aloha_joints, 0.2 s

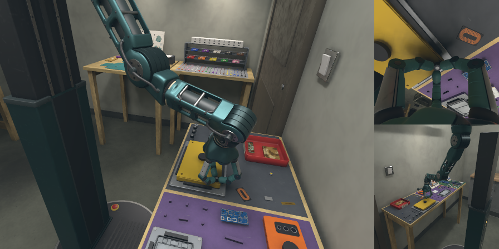R joints 21 28 53 31 -107 52, 471 -90 871, 0 0 -100, 33 -94 0, 14, tips 0 -15 136, 14 8 137, -12 7 136. Torso joints 828. Base. Camera 456 -562 1305, -15 87 -48, 98 20 6
[0.360, 0.490, 0.919, 0.539, -1.860, 0.911, 0.09, 0.000, -0.015, 0.136, 0.014, 0.008, 0.137, -0.012, 0.007, 0.136, 0.828, 0.000, 0.000, 0.000]

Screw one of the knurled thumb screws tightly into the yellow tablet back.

[0.305, 0.582, 0.749, 0.330, -1.948, 0.512, 0.16, 0.000, -0.020, 0.136, 0.018, 0.010, 0.137, -0.017, 0.010, 0.136, 0.828, 0.000, 0.000, 0.000]
